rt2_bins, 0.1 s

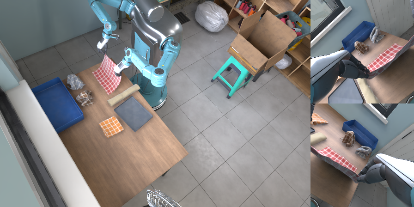R 396 -128 182, -14 9 -99, 99 -4 -14, 0, tips 13 43 125, 17 52 125, 3 49 125. L 406 93 180, -14 -8 -99, -99 4 14, 0, tips 17 -42 126, 26 -47 125, 5 -47 125. Base. Camera 932 908 1505, -39 -31 -87, -78 61 13

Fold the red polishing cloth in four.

0 127 128 122 128 130 128 255 128 128 128 128 128 128 128 128 128 127 128 122 128 130 128 254 128 128 128 128 128 128 128 128 128 128 128 128
